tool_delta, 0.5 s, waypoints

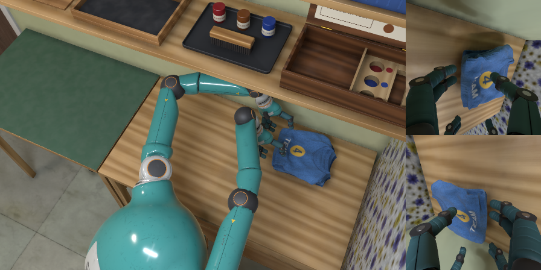R 173 1385 740, 46 87 -14, -82 48 30, 60, tips 0 -39 146, 12 38 147, -12 38 147. L 218 1394 862, 47 87 -18, 81 -50 -31, 61, tips 0 40 145, 12 -38 147, -12 -38 147. Base. Camera 1506, -6 86 51, 100 7 0

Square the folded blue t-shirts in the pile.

R515474486491501500519t500488500i500511500m500511500 L497518482505500500518t500511500i500489500m500489500 B500500500
